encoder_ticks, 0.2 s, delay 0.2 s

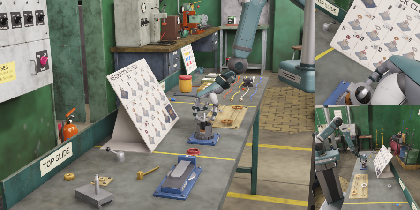R joints -81 42 125 -26 22, 109 500 87, -21 11 -97, 44 90 0, 30, tips 15 15 124, 15 77 125, 6 43 69. Torso joints 778. Base. Camera -1414 890 543, 96 -13 -25, -14 -99 -2
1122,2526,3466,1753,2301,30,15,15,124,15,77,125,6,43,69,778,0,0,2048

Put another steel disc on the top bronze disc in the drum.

1122,2535,3462,1750,2289,15,15,22,123,16,70,124,6,43,68,778,0,0,2048
